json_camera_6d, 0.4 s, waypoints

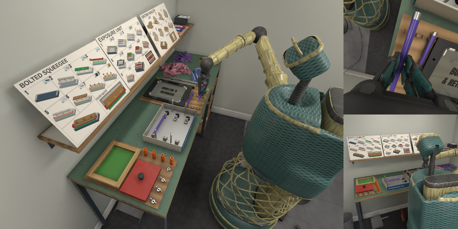R 229 -169 1403, -2 74 68, -94 -24 23, 15. Camera 937, 2 -74 -68
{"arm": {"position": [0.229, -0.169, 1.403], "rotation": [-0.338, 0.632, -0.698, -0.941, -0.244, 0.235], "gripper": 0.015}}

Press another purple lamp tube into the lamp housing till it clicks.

{"arm": {"position": [0.200, -0.197, 1.326], "rotation": [-0.338, 0.634, -0.696, -0.941, -0.241, 0.237], "gripper": 0.000}}
